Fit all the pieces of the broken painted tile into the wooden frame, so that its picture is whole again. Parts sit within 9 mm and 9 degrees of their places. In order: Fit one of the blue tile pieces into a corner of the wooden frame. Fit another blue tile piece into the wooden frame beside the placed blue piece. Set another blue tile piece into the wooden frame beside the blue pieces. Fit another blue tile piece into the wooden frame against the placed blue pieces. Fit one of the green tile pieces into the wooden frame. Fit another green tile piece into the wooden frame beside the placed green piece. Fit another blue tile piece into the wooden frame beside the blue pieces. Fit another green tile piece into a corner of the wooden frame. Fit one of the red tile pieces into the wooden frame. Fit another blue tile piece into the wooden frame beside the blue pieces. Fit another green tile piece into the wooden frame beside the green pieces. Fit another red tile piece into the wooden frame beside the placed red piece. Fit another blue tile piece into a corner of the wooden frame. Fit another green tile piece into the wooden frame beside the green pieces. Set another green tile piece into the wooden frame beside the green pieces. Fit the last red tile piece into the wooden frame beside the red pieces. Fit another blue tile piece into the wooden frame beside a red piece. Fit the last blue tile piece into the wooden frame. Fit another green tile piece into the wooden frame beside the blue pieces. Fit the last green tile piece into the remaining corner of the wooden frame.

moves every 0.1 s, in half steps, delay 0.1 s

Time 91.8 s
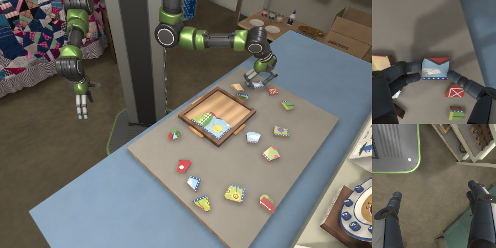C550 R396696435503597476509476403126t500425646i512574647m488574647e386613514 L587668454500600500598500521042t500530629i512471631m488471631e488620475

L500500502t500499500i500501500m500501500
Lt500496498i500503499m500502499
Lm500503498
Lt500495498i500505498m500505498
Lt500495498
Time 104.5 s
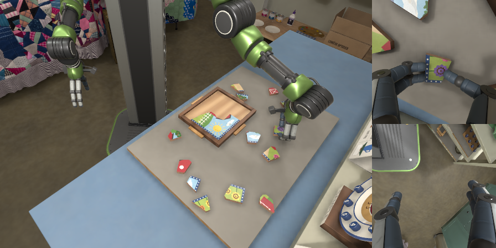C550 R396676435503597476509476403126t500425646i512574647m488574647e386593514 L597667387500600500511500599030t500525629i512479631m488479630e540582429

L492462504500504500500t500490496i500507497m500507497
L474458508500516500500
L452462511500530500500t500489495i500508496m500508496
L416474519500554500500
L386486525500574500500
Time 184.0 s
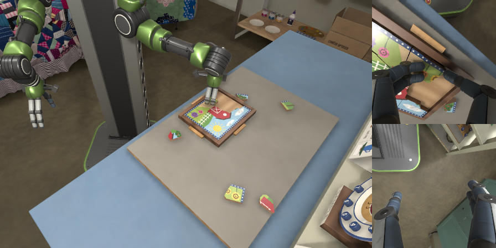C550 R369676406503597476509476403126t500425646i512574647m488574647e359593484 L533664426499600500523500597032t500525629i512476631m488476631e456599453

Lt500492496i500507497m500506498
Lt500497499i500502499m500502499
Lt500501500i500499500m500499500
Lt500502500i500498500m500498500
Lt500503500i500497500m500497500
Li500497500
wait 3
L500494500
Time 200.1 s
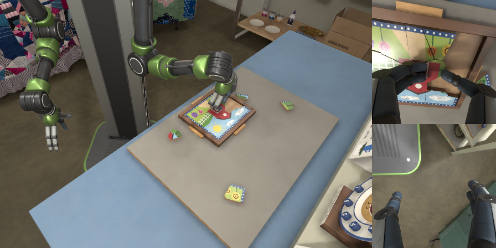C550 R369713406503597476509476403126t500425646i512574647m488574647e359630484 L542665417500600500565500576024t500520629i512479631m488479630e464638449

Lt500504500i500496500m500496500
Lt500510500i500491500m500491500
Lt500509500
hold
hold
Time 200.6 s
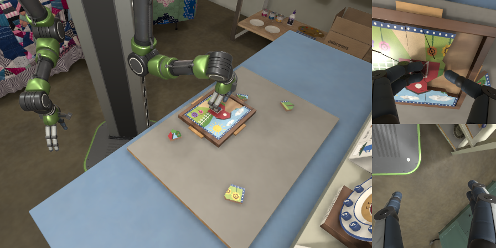C550 R369713406503597476509476403126t500425646i512574647m488574647e359630484 L542665417500600500565500576040t500529629i512472631m488472631e464638449

hold
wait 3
L500494500
L500490500
L500484500
L498480500
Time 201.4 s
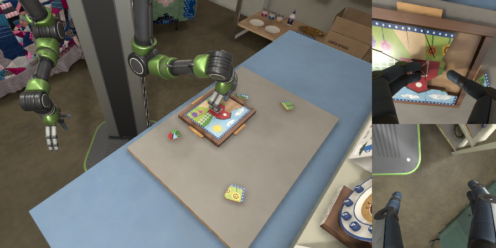C550 R369713406503597476509476403126t500425646i512574647m488574647e359630484 L542664416500600500565500576045t500531629i512469631m488469631e464638449

L498480500
L500484502
L500490502
hold
hold
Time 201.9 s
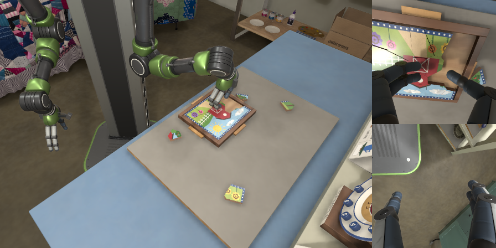C550 R369713406503597476509476403126t500425646i512574647m488574647e359630484 L542660417500600500565500576045t500531629i512469631m488469631e465638448

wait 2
R500496500
R500490500e500492500 L500502500e496490502
R500484500e500484500 Le494482504
R500480500e500478500 Le490476506
R500476500e500474500 Le490472508
R498472500e500470500 Le488468508
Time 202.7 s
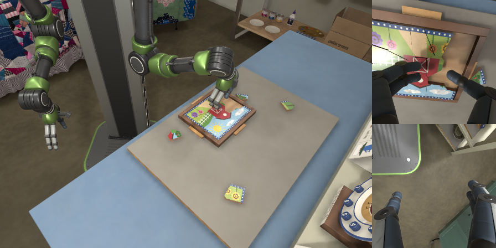C550 R369710406503597476509476403126t500425646i512574647m488574647e359627484 L542660416500600500565500576045t500531629i512469631m488469631e464635449

R498466500e500466500 Le488464508
R500462502e500462500 Le488460508
R500458502e500458500 Le488456508
R500454502e500454500 Le488452508
R500452500e500452500 Le488450508
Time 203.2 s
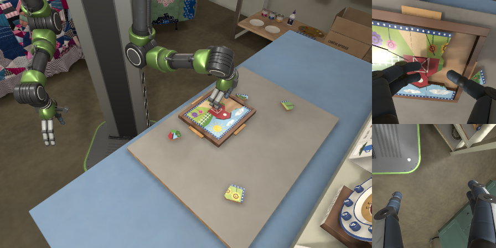C550 R369702406503597476509476403126t500425646i512574647m488574647e359618484 L542660416500600500565500576045t500531629i512469631m488469631e462625450

R500450500e500452500 Le490448508
R500450500e500450500 Le490448506
R500448500e500450500 Le492448506
R500446500e500450500 Le492448504
R500446500e500450502 Le494448504
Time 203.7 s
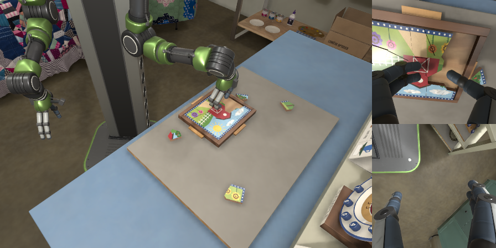C550 R369690406503597476509476403126t500425646i512574647m488574647e359607484 L542660416500600500565500576045t500531629i512469631m488469631e460614452

R498446502e500450502 Le494448504
R498448502e500450502 Le496450502
R500450500e500450500 Le498450502
R500452500e500450498 Le498450500
R500456500e500450498 Le500450500
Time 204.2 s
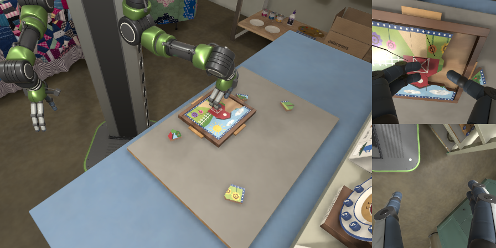C550 R369679406503597476509476403126t500425646i512574647m488574647e359597485 L542660416500600500565500576045t500531629i512469631m488469631e460604452

R500458500e500452498 Le500452500
R500462500e500458498 Le502456498
R500466500e500464500 Le502464498
R500470502e500470500 Le500470500
R500474502e500476500 L498498502e500476500
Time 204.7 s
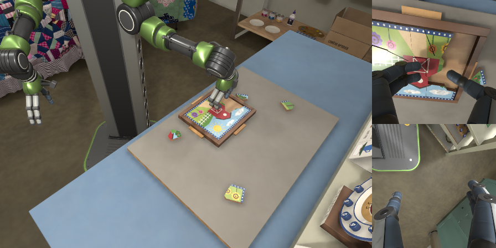C550 R369670406503597476509476403126t500425646i512574647m488574647e359587484 L542660416500600500565500576045t500531629i512469631m488469631e460594451

R500480502e500480500 Le500480500
R498486500e500486500 L500496502
R498490500 L500496500
L500498500
R500498500
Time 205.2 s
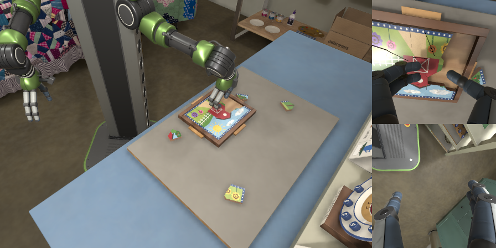C550 R369666406503597476509476403126t500425646i512574647m488574647e359583484 L542660417500600500565500576045t500531629i512469631m488469631e461590451

hold
hold
L496496498498494500500
L490492494498484498500
L474488482494460492500
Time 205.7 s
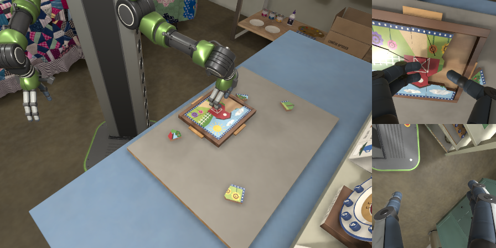C550 R369666406503597476509476403126t500425646i512574647m488574647e359583484 L541660416500600499562500578045t500531629i512469631m488469631e461590451

L458484468488434484500
L443482453476406480500
L431482445466388480500
L425484441460380490500
L423490441456378504500
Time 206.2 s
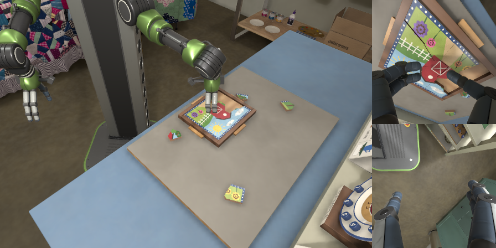C550 R369666406503597476509476403126t500425646i512574647m488574647e359583484 L531657407517598489506511599045t500531629i512469631m488469631e460589456

L425494441456380518500
L425496439460380528500
L425498437466382536500
L425502435476382542500
L427506433489380546500
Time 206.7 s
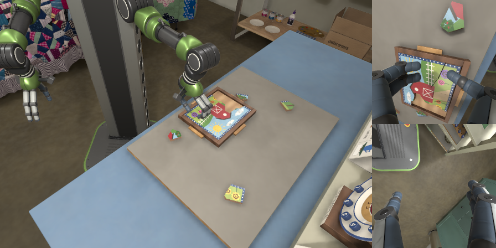C550 R369666406503597476509476403126t500425646i512574647m488574647e359583484 L514656393520596478423529556045t500531629i512469631m488469631e459589459

L429510433505382548500
L437516439518394542500
L447518447522410532500
L464516464518438520500
L478510480510462510500
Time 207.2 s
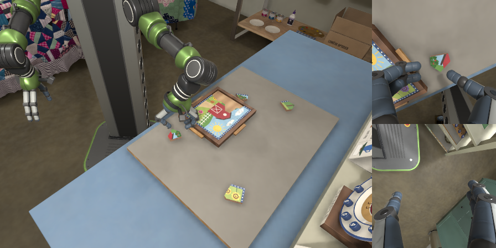C550 R369666406503597476509476403126t500425646i512574647m488574647e359583484 L498659380502600498403501476045t500531629i512469631m488469631e465590455

L492504492504482504500
hold
hold
L500500500
hold
L500502500
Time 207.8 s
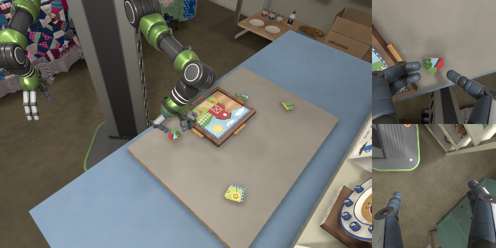C550 R369666406503597476509476403126t500425646i512574647m488574647e359583484 L497660378500600500405500468045t500531629i512469631m488469631e466590454

L500512500
L502522502
L502530502
L502532502
L502526502
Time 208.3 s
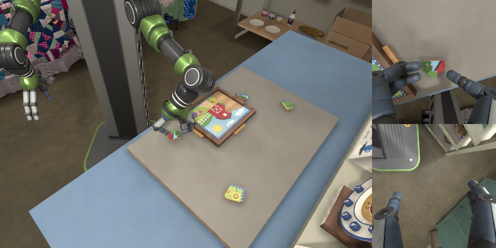C550 R369666406503597476509476403126t500425646i512574647m488574647e359583484 L497664379500600500405500468045t500531629i512469631m488469631e466590454

L500518502
L500510500
hold
hold
hold
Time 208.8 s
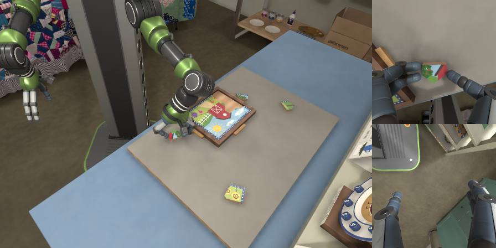C550 R369666406503597476509476403126t500425646i512574647m488574647e359583484 L497668379500600500405500468045t500531629i512469631m488470631e467591453

Lt500496500i500504500m500504500
Lt500495500i500505500m500505500
Lt500495500i500505500m500505500
Lt500495500i500505500m500505500
Lt500499499i500501499m500501499
Lt500495497i500504498m500504498
Lt500491495i500507497m500507497
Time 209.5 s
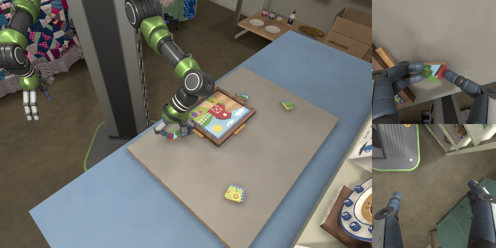C550 R369666406503597476509476403126t500425646i512574647m488574647e359583484 L497667379500600500405500468036t500527629i512474631m488474631e467591453

Lt500489495i500508497
Lm500508497
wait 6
L500498502
L500496502
L500488502
L500480502
L502466502
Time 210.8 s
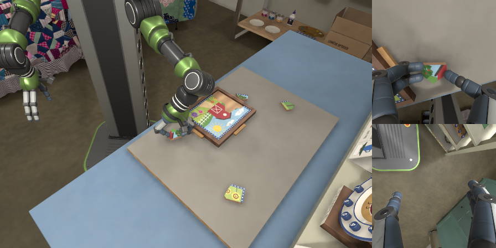C550 R369666406503597476509476403126t500425646i512574647m488574647e359583484 L497666379500600500405500469036t500526629i512474631m488474630e466590453

L510458506500498500500
L530458520500494500500
L556466539500488500500
L589480559500480500500
L615490575500474500500
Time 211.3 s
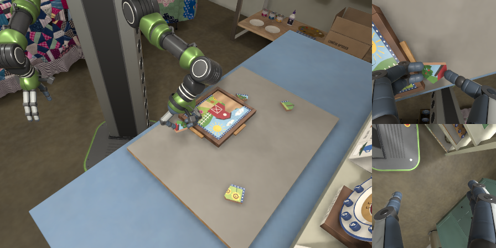C550 R369666406503597476509476403126t500425646i512574647m488574647e359583484 L506658385500600500407500462036t500526629i512474631m488474630e464590453

L631498587500472498500
L637500592500472498500
L639502594502474498500
L637504592502478498500
L623508583502484496500
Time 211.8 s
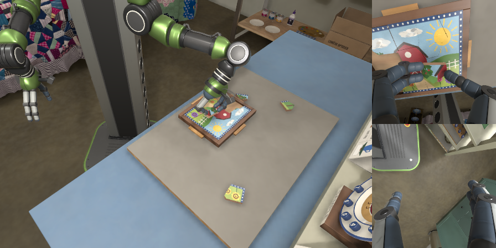C550 R369666406503597476509476403126t500425646i512574647m488574647e359583484 L537658404500600499417499444036t500526629i512474631m488474630e471591443

L601510569500490496500
L569510547502496498500
L540508526504498502500
L516504512
L504502504
